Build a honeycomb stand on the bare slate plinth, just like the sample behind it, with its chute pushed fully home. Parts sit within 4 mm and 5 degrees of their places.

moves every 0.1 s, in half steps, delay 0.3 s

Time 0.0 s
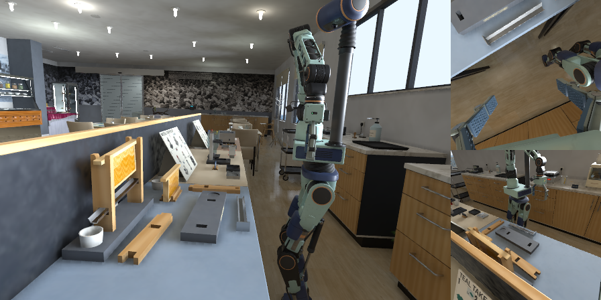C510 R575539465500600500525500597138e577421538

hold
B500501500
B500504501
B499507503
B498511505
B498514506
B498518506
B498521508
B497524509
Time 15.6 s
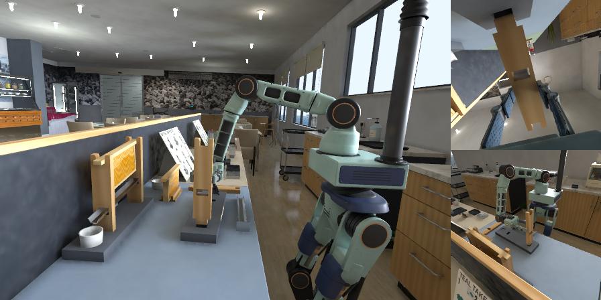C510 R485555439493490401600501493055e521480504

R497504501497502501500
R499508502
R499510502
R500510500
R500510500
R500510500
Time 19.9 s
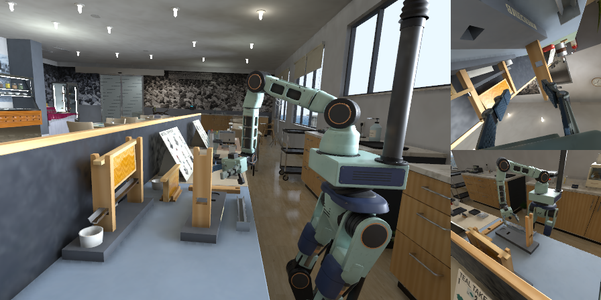C510 R492563483442509419580490441080e537470526

R521506582512534489500
R522506581511534490500
R524508582509534489500
R522510583509534489500
R521514582509534489500
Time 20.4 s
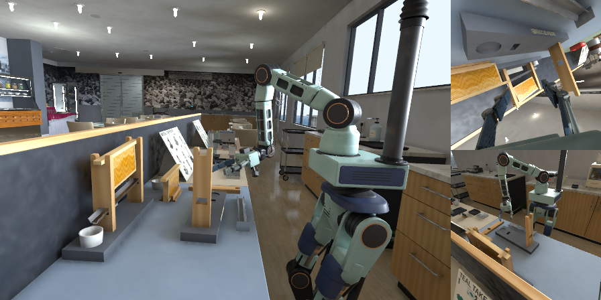C510 R498564506421524444556490417080e546461531

R519518581509534489500e513490506
R517524577509534489500
R512536574512534489500
R508546569510534488500
R502550556509532489500
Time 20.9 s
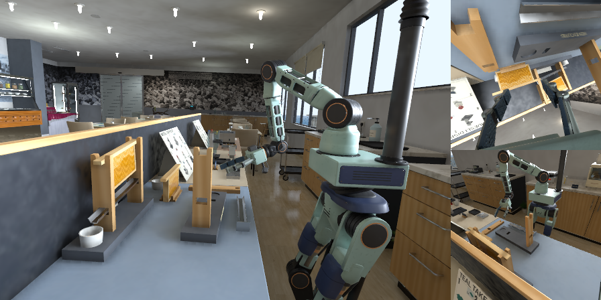C510 R504569528410536474525494403080e551458534

R496546543508528491500
R493538526506518494500
R488530511504508498500
R490520501501504498500
R496508500
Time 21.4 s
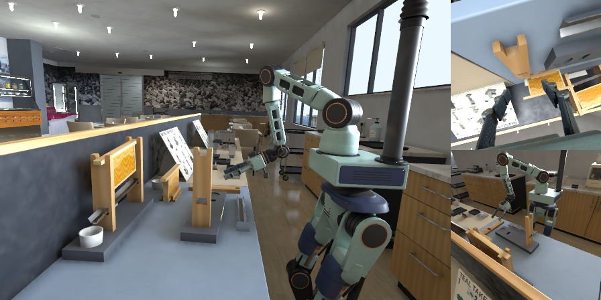C510 R504582543411545502499501400080e549464537

R498502499
hold
hold
R500500500
hold
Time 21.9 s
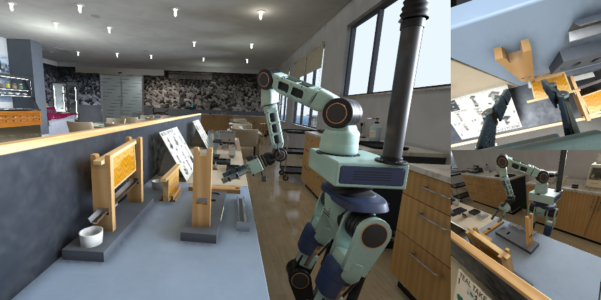C510 R502584543411545503497501400080e548466537

hold
R491512499
R481526497
R473538497498498499500
R472542499
R477538502
R483530501
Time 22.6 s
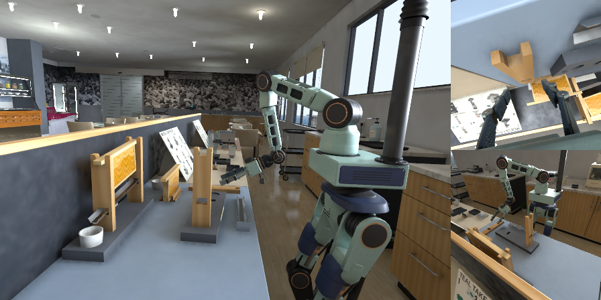C510 R498590542411546502498500400080e546471537

R489518498
R496508500
hold
R500500500
R500500500500500500460
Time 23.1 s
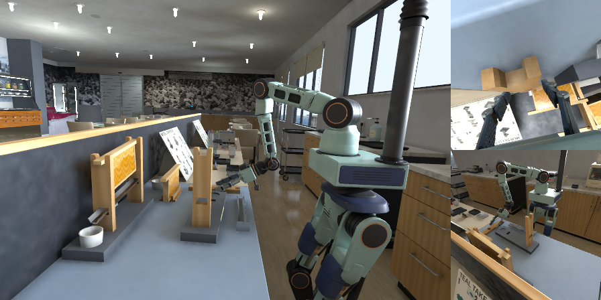C510 R495596542411546502498500400080e543477538

R500500500500500500460
R500500500500500500460
R500500500500500500460
R500500500500500500460
R500500500500500500490
R500500500500500500490
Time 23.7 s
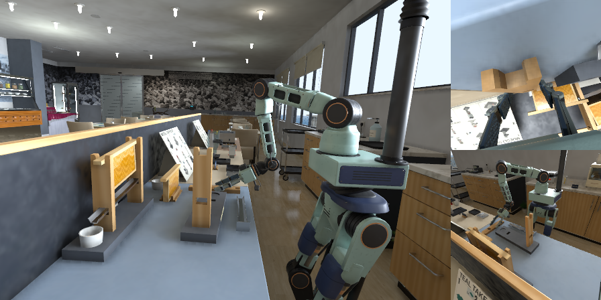C510 R494596542411546502498500400056e543477538

R500500500500500500490
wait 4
R500490500
R500478500
R500464500505496496500
R497452501508492491500
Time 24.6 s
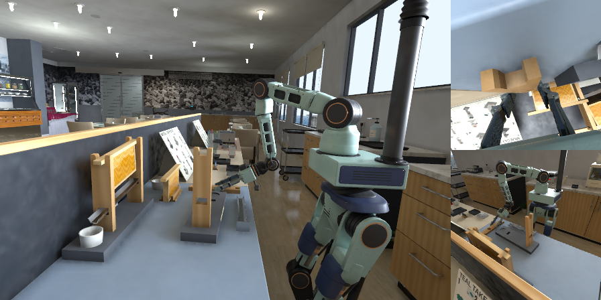C510 R495594542411546502498500400055e543476537

R496442500514486485500
R496434500517480480500
R494432501520478477500e513400428
R494432501521478478500
R493434500521478478500
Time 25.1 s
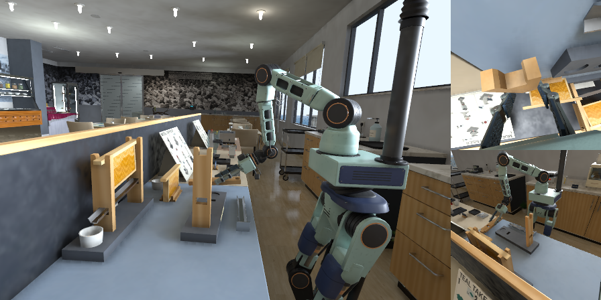C510 R494580542418558497512511401055e545457527

R493434500521480478500
R493434496520480480500
R495434490519478479500
R496436483520478477500
R495438475521478478500
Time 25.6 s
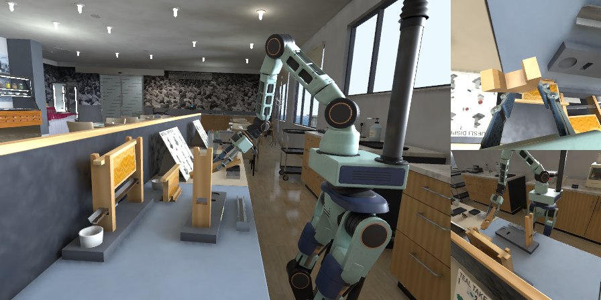C510 R492563542432573495533524409055e553434508

R494444465521480478500
R495448459520480477500
R495454452519478479500
R497460446520478477500
R498468440520478477500
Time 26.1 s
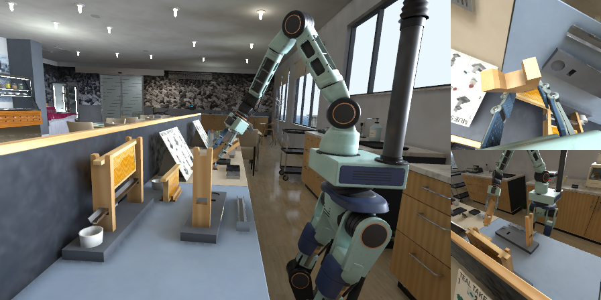C510 R491547534451587499557531424055e564421490

R498474437520478477500
R499478435520480477500
R500482433521480475500
R500486433521478475500
R500490433521478475500
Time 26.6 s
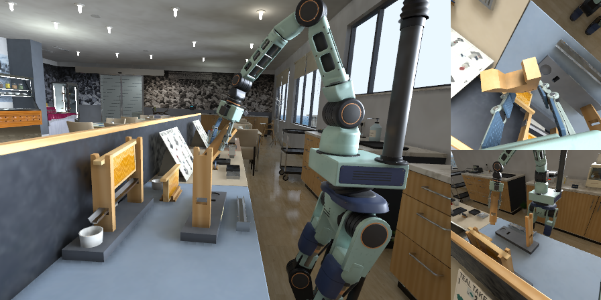C510 R490537517471595510579529446055e569418473

R499496435520480477500
R498504432520480477500
R498520437521478475500e472532429
R495534445521478475500
R494548458521478478500
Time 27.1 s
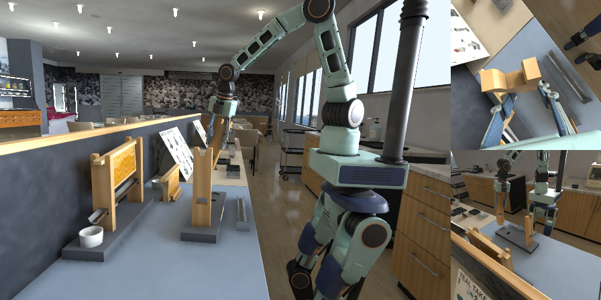C510 R490536500488596524592520465055e567421457

R496554466520480480500
R497552472516482482500
R497544479512484484500
R498536489508490491500
R498530496505494496500
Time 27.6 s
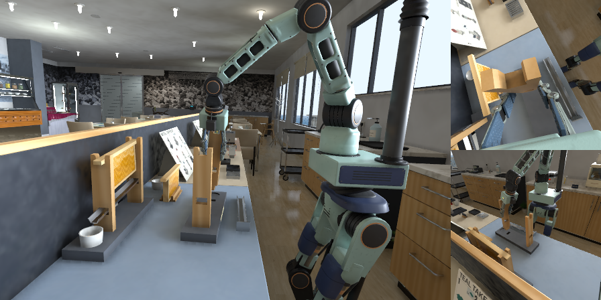C510 R489550488503591542599502488055e556434439

R500516500
R502506501
R501500498
hold
R500500500
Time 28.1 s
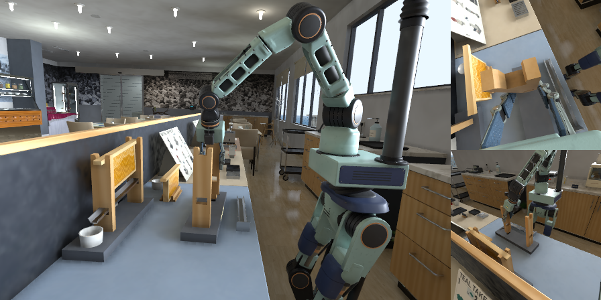C510 R489555487504589545600499492055e552439435

hold
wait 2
R498500499
R496504502
R496506502
R497508501500498500500
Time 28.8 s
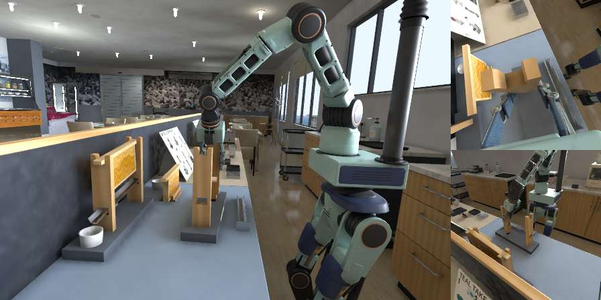C510 R489556487504589545600499492055e552439435

R500510500
R502512501
R500510500
R500510500
R500510500
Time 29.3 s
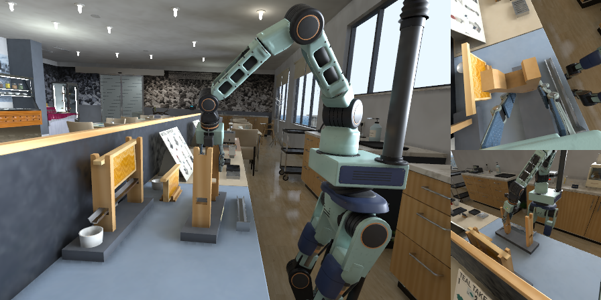C510 R488558488504589545600499493055e550441435

R500510500
R500510500
R501508498
R501508498
R500508500
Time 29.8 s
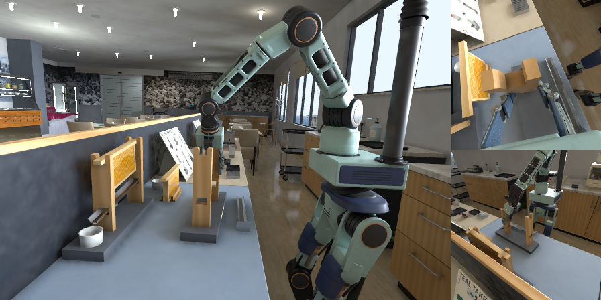C510 R488561488504589545600499493055e549443434

R500506500
hold
hold
R500500500
hold
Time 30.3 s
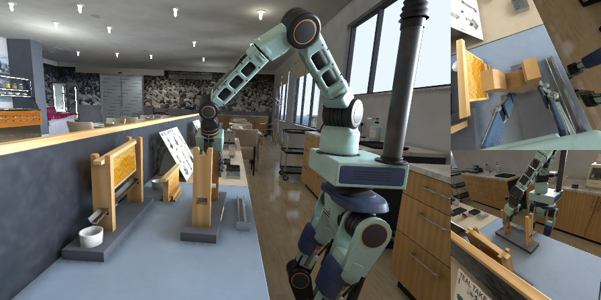C510 R488563488504589545600499493055e548443434

hold
hold
R500500500500500500523
hold
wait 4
R499498497
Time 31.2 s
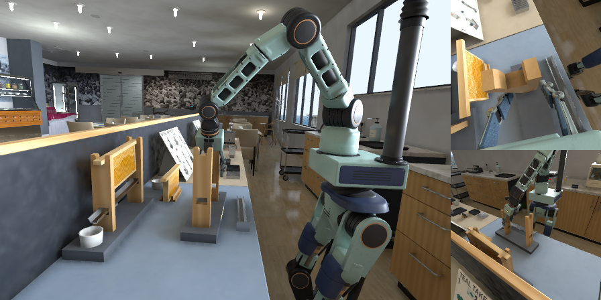C510 R488563488504589545600499493078e548443434

R500490493
R499478483
R498462473
R501444472500496500508
R507422478500486500500
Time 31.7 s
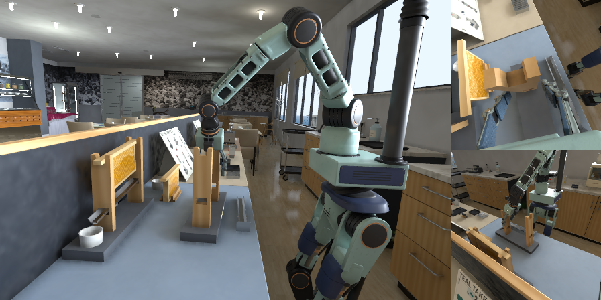C510 R488560486504589545600499493078e550442434

R512406489501476498500
R511400498501470498500
R498408511500466500500
R473424535502466501500
R448446555503466499500
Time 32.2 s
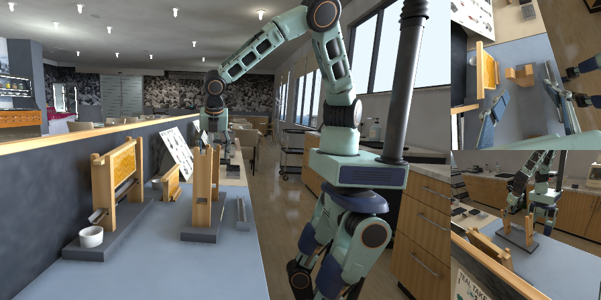C510 R490538481496589545599500510086e565428438

R431472563503464499500
R423492567502464501500
R423508567502464501500
R423518567502464501500
R423528567501464503500
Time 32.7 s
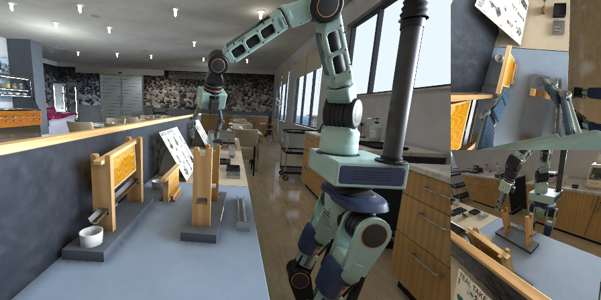C510 R475526495480589542590500543086e566423450

R427538565501464503500
R431546563501464503500
R434554558501464503500
R437562557501462503500
R439568554499462502500
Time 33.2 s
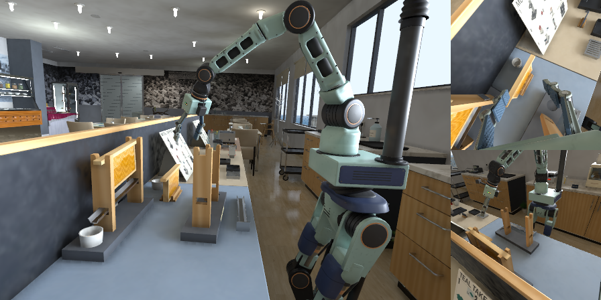C510 R454535514466588533569499573086e551429464

R444572550498464503500
R447576549500464504500
R448578547501464503500
R450578544499464502500
R450580544499462502500
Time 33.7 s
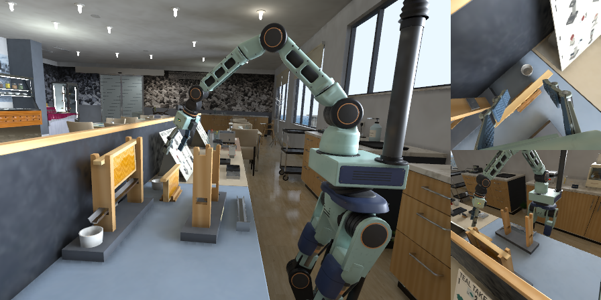C510 R438554529456588520540499592086e538441488

R453578544498464503500
R460570536498470503500
R469558525501478503500
R479544510501488503500
R489532502499494502500
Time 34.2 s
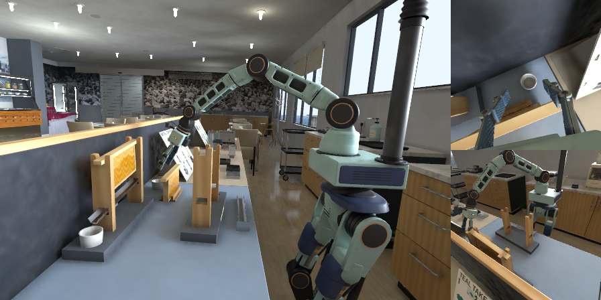C510 R426572540452588506512499599086e531464514

R496516500
R498506499
hold
R501502498
hold
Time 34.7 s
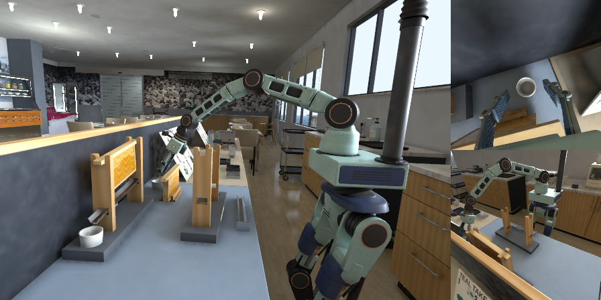C510 R423579542451587503505499600086e530473518

R500500500
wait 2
R494512498
R488526500
R487538499
R487542501499500502500
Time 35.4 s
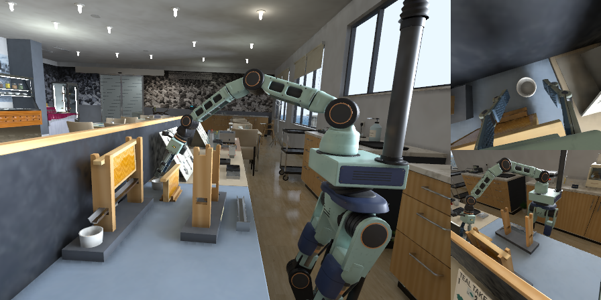C510 R423580541451587503506499600086e529474517

R490536501
R492526502
R496516500
R498510499
hold
